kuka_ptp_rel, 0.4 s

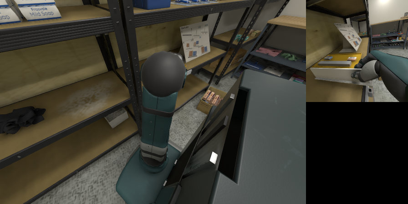R joints 69 5 121 -8 62, 299 -529 706, 70 -35 -62, -41 -91 5, 0, tips 15 42 124, 21 54 125, 5 54 125. Torso joints 179. Base. Head -54 49. Camera -14 110 1129, 39 -53 -75, -81 -59 0

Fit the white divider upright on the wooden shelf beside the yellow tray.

PTP_REL {A1 -0.16, A2 0.14, A3 0.98, A4 -2.25, A5 -0.61}
GRIP(0.5)
